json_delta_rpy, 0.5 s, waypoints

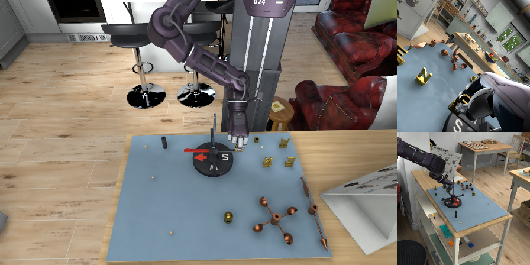R 466 -40 90, 12 1 -99, 97 19 12, 0, tips 12 34 104, 19 46 106, 5 47 106, -9 36 47, -18 35 43. Base. Camera 989 -81 721, -66 -12 -74, -16 99 -1

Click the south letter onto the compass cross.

{"arm": {"position": {"x": 0.0, "y": -0.2, "z": 6.2}, "rotation": {"roll": 2.1, "pitch": 0.3, "yaw": 0.2}, "thumb": {"thumb_x": 0.4, "thumb_y": 8.0, "thumb_z": -3.0}, "index": {"index_x": -0.5, "index_y": -5.5, "index_z": -2.0}, "middle": {"middle_x": 0.1, "middle_y": -5.5, "middle_z": -2.4}, "ring": {"ring_x": -0.2, "ring_y": 0.3, "ring_z": -0.1}, "little": {"little_x": 0.3, "little_y": 0.0, "little_z": 0.0}}}
